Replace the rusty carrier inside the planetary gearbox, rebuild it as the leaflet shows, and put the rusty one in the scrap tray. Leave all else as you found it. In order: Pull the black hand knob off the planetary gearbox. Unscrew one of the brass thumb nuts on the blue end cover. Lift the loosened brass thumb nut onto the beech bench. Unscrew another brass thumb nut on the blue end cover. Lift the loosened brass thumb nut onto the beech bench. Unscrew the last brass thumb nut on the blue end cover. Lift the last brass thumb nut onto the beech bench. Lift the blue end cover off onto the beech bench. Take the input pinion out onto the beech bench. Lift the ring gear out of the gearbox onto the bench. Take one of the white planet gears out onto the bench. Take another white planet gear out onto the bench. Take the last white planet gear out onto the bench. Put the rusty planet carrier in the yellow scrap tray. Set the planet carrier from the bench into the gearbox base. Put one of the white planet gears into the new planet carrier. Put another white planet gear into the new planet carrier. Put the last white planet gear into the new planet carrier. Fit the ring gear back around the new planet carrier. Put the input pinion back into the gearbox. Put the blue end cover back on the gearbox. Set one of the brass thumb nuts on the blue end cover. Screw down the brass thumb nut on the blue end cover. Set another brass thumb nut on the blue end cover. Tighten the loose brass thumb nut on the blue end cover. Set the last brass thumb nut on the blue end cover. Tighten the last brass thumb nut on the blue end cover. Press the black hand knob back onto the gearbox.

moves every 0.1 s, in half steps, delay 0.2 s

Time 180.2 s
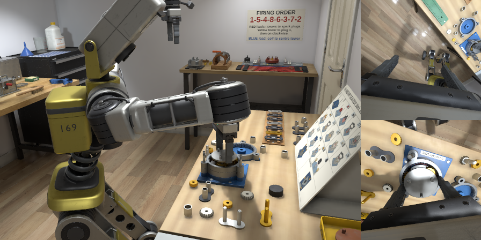C521 R533621483501600500480501598083e525553412 L491539586500600499524499403110e428518594

R502502502500486502500
R500502502500490500500
R498502502500496500500
R498502502500502500500
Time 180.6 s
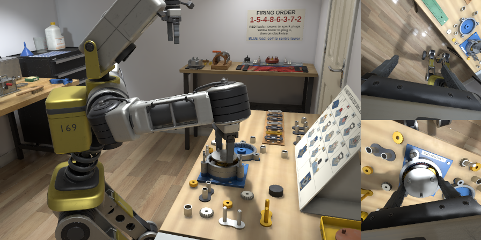C521 R533621483500600500474500597083e525553412 L491539586500600499524499403110e428518594

R498502500500508500500e498492502
R498502500500512500500
R498502498500516500500
R498502498500516502500
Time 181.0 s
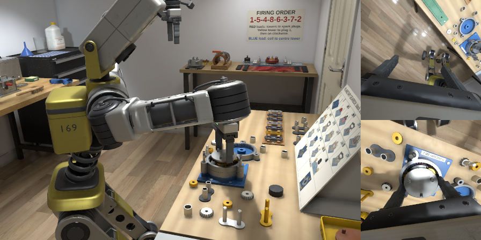C521 R533621483501600500476501597083e525552412 L491539586500600499524499403110e428518594

R500502498500512502500
hold
R502502498500498500500
R502502500500490500500
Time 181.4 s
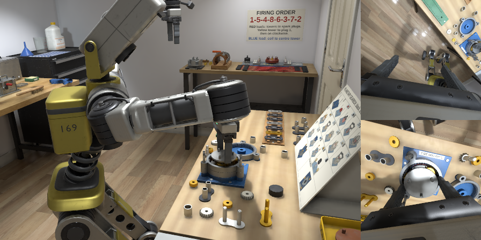C521 R533621482500600500486500599083e525552412 L491539586500600499524499403110e428518594

R502502500500486500500
R502504500
R500506500
hold
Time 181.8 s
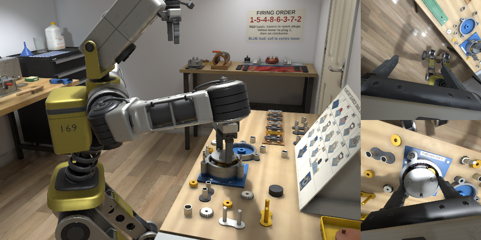C521 R533621482500600500480500598083e525552412 L491539586500600499524499403110e428518594

hold
R502504502500492500500
R504502504500486500500
R502502504500488500500
R500500504
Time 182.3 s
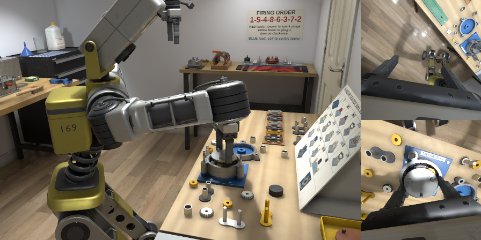C521 R533621482500600499478501597083e525552412 L491539586500600499524499403110e428518594

R496498502500502498500
R496498500502508498500
R496498498502514500500
R498498496500516502500
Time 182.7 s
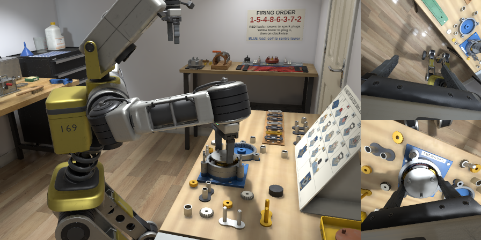C521 R533621483500600499473501596083e525553413 L491539586500600499524499403110e428518594

R500498496500514500500
R502498496500512500500
R502498496
R504498498500498500500
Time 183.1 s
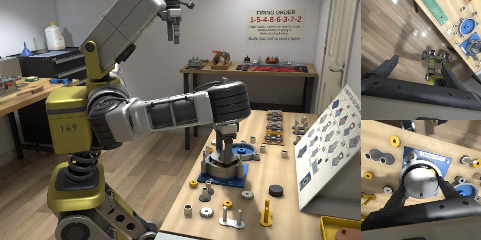C521 R532621483501600500484500599083e525552412 L492539586500600499524499403110e428518594

R506500500500492500500
R504500502498488500500
R500500502498490500500
R498502502
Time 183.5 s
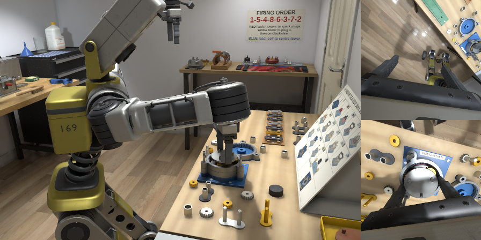C521 R533621482500600500484500599083e525553412 L491539586500600499524499403110e428518594

hold
hold
hold
hold
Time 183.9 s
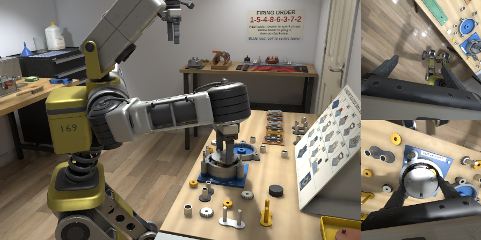C521 R533622482500600499479501598083e525553412 L492539586500600499524499403110e428518594

hold
R498498500
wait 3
R500500500
R500504500
R498506500
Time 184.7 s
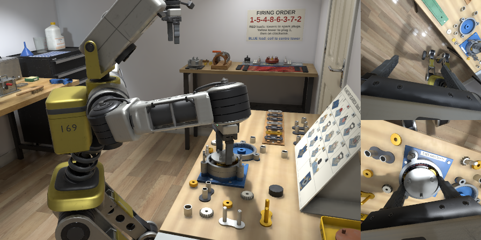C521 R533622482500600499479501598083e525553412 L491539586500600499524499403110e428518594

R498506500
hold
hold
R500502500500500500510
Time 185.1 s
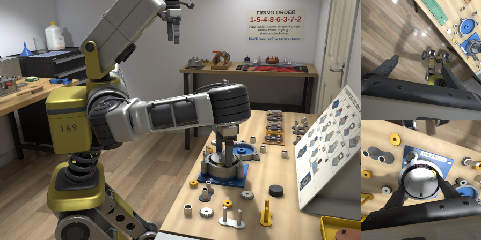C521 R532623482500600500479500598083e525554412 L491539586500600499524499403110e428518594

hold
R500500500
hold
R500498500
R500482500
R502466498500502500500
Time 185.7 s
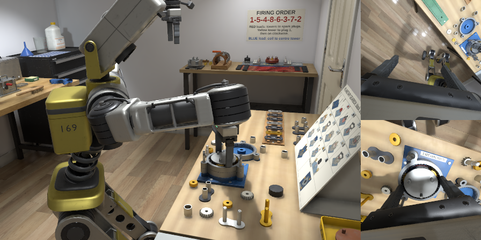C521 R532623482500600500479500598093e525554412 L491539586500600499524499403110e428518594

R507458487500514500500e489472483
R512456471500528500500
R520460448500546500500
R528468428500560500500
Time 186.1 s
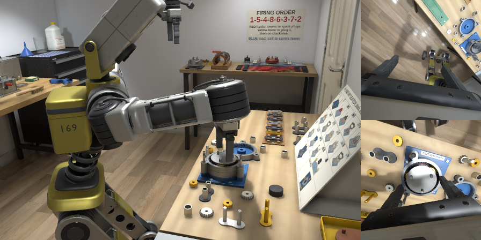C521 R533618482500600500481500598093e524550411 L491539586500600499524499403110e428518594

R535478413500568500500
R539490409500570500500
R536506421500570500500
R527520436500570500500e475510460
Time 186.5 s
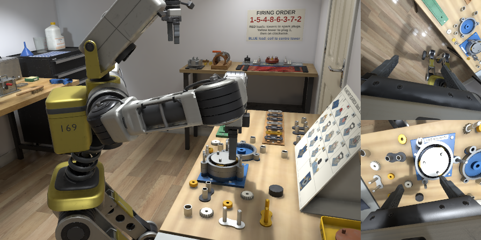C521 R539610466500600500526500597093e518548398 L491539586500600499524499403110e428518594

R519538454498570500500e486510477
R514552469498570500500e495516486
R507566483500568500500e502522494
R502572496500564500500e506520500
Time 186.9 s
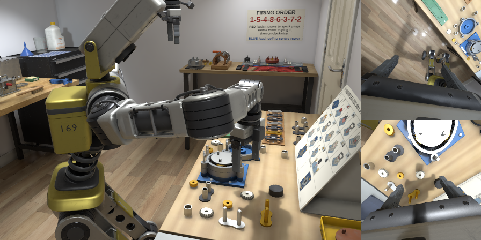C521 R545614452500600500572500569093e512551388 L491539586500600499524499403110e428518594

R500560502500548500500
R500544502500530500500
R500524500500514500500
R500508500
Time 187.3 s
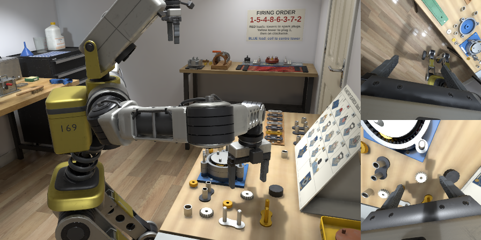C521 R546628450500600500595500530093e514556388 L491539586500600499524499403110e428518594

hold
hold
R500514500500500498460
R500528500500500498460
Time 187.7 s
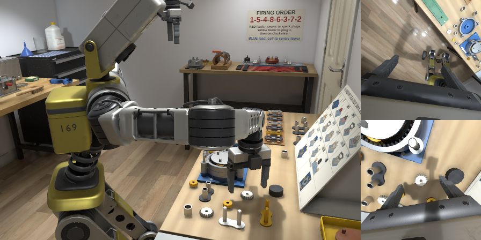C521 R546632450500600500597500524093e514557388 L491539586500600499524499403110e428518594

R500530500500500500460
R500524500500500500488
R500514498
R500504500
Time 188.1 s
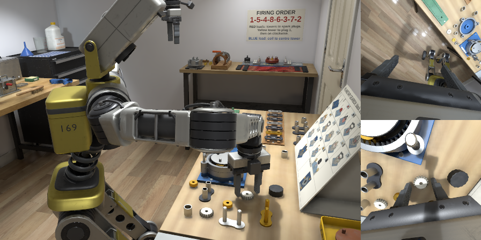C521 R546636450500600500597500524051e515559389 L491539586500600499524499403110e428518594

hold
hold
R500500500500500500494
hold
R500500500500500500494
